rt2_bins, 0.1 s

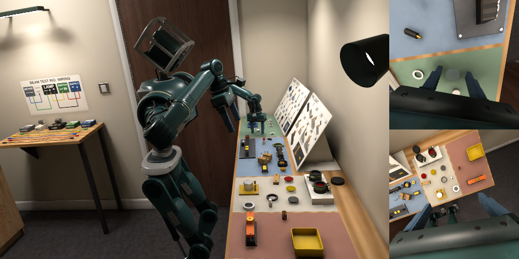R 355 -308 362, 28 -4 -96, -14 -99 0, 110. L 433 458 23, -1 0 -100, -93 37 1, 56. Base. Camera 440 -1331 723, -21 92 -34, 98 17 -14

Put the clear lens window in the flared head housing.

0 128 128 128 128 128 128 0 129 130 128 128 128 128 126 128 128 128
